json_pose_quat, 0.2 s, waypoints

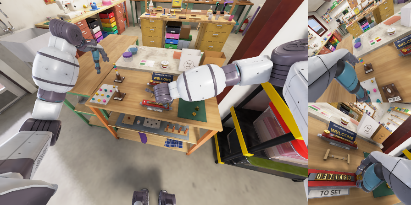R 621 -63 888, 0 0 -100, 83 -56 0, 14, tips 17 41 152, 34 75 154, 9 75 154. L 763 381 1098, 0 0 -100, -100 0 0, 119, tips 21 13 152, 30 -130 154, 6 -130 154. Base. Camera 167 5 1478, 62 4 -79, 6 -100 0
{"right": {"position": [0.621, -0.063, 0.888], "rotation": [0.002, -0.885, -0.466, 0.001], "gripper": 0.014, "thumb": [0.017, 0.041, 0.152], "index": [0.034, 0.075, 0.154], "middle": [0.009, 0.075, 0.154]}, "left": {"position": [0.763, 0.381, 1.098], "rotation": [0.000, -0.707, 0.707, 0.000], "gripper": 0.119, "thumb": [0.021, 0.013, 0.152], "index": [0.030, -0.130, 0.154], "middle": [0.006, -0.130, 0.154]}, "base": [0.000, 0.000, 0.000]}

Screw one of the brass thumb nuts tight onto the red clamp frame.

{"right": {"position": [0.623, -0.063, 0.888], "rotation": [0.000, -0.920, -0.391, 0.001], "gripper": 0.001, "thumb": [0.027, 0.069, 0.143], "index": [0.032, 0.064, 0.150], "middle": [0.008, 0.063, 0.148]}}
